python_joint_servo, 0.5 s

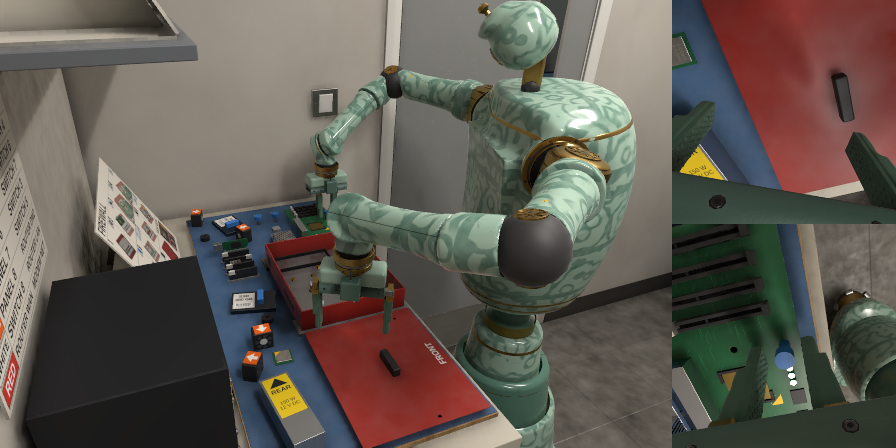R joints 104 51 -125 99 112 -73 -45, 469 -305 49, 0 0 -100, -94 -35 0, 29. L joints 107 62 -111 114 -117 94 -78, 423 308 130, 0 0 -100, -98 18 0, 110. Torso joints 374. Base. Camera 467 1027 703, -2 -89 -46, -100 2 1
right.servo_j([1.824, 0.882, -2.175, 1.720, 1.960, -1.274, -0.780])
right.gripper.move(0.029)
left.servo_j([1.868, 1.090, -1.939, 1.987, -2.049, 1.633, -1.358])
left.gripper.move(0.110)
torso.move(0.374)
base.move(0.000, 0.000, 0.000)

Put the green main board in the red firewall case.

right.servo_j([1.834, 0.886, -2.174, 1.727, 1.968, -1.284, -0.776])
right.gripper.move(0.000)
base.move(0.000, 0.000, -0.001)
